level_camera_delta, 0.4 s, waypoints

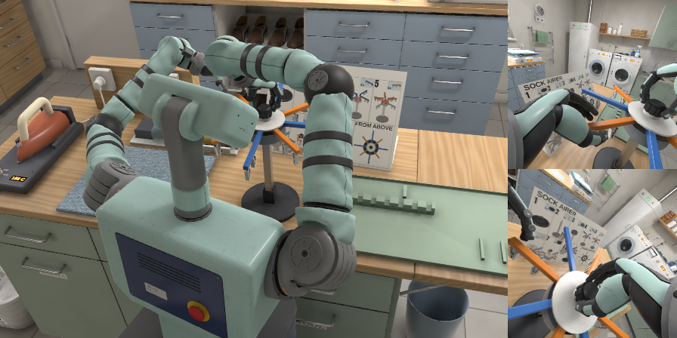R -20 669 1045, -2 100 1, 90 2 44, 33, tips 13 16 105, 21 61 105, 5 63 106. L -94 686 1162, 43 59 -68, -84 -1 -54, 29, tips 13 -19 104, 18 -60 105, 3 -60 105. Base. Camera 1879, -4 64 77, 100 7 0

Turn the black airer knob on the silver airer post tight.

R501501499500428500511t500495500i500506500m500504500 L502517499500500500481t501492499i500510500m500509500
